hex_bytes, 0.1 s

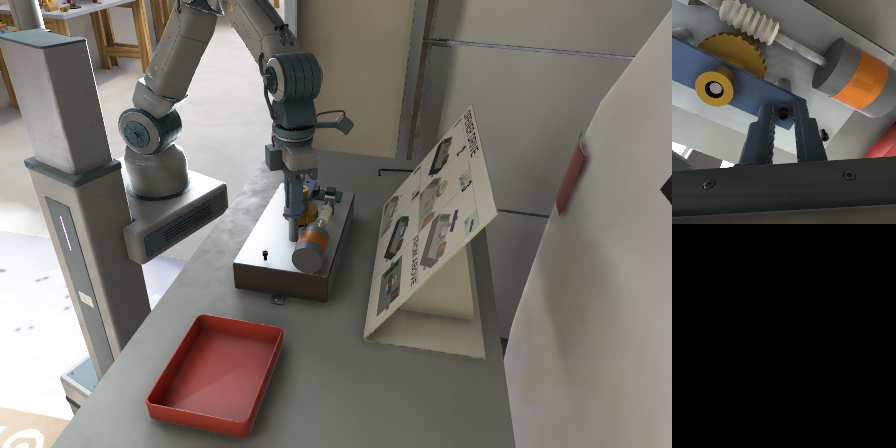R -56 436 722, -1 100 -1, 37 0 -93, 16. Base. Camera 573, 2 55 83, 100 -5 0

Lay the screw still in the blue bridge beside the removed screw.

8008008008017FE5E3F91800800800
